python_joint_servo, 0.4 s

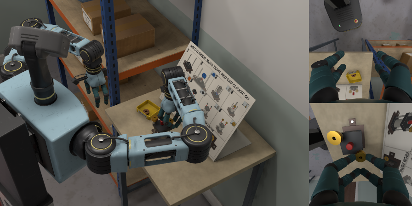R joints 88 41 -87 103 88 -96 81, 460 -158 128, -3 -8 -100, 94 -33 0, 19, tips 18 -17 130, 19 18 131, -19 6 127, -19 -6 127. L joints 89 51 -82 134 95 -96 -22, 329 135 159, 0 0 -100, 26 96 0, 72, tips 19 44 131, 19 -44 131, -19 -44 131, -19 44 131. Torso joints 659. Base. Camera -340 -859 1255, 51 51 -69, 71 -70 1
right.servo_j([1.536, 0.718, -1.524, 1.795, 1.540, -1.681, 1.416])
right.gripper.move(0.019)
right.move_thumb(0.018, -0.017, 0.130)
right.move_index(0.019, 0.018, 0.131)
right.move_middle(-0.019, 0.006, 0.127)
right.move_ring(-0.019, -0.006, 0.127)
left.servo_j([1.552, 0.890, -1.427, 2.345, 1.653, -1.672, -0.378])
left.gripper.move(0.072)
left.move_thumb(0.019, 0.044, 0.131)
left.move_index(0.019, -0.044, 0.131)
left.move_middle(-0.019, -0.044, 0.131)
left.move_ring(-0.019, 0.044, 0.131)
torso.move(0.659)
base.move(0.000, 0.000, 0.000)

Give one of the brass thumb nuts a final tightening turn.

right.servo_j([1.512, 0.716, -1.495, 1.797, 1.566, -1.695, 1.980])
right.gripper.move(0.004)
right.move_thumb(0.019, -0.002, 0.125)
right.move_index(0.019, -0.005, 0.121)
right.move_middle(-0.019, -0.005, 0.121)
right.move_ring(-0.019, 0.005, 0.121)
left.move_index(0.019, -0.045, 0.131)
left.move_ring(-0.019, 0.045, 0.131)
